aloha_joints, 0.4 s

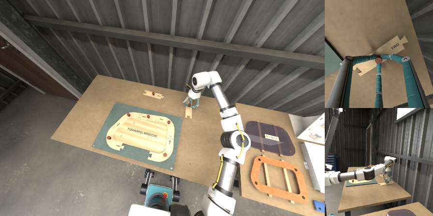R joints 116 22 -83 49 -91 103 -88, 770 -130 871, 0 0 -100, 44 -90 0, 11, tips 0 -13 198, 10 6 198, -10 6 198. Torso joints 143. Base. Camera 305 6 1631, 47 9 -88, 17 -99 0
[2.023, 0.384, -1.452, 0.856, -1.585, 1.792, -1.543, 0.06, 0.000, -0.013, 0.198, 0.010, 0.006, 0.198, -0.010, 0.006, 0.198, 0.143, 0.000, 0.000, 0.000]

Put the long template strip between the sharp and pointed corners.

[2.068, 0.365, -1.444, 0.819, -1.575, 1.837, -1.551, 0.00, 0.000, -0.002, 0.195, -0.005, -0.003, 0.192, 0.005, -0.003, 0.192, 0.143, 0.000, 0.000, 0.000]
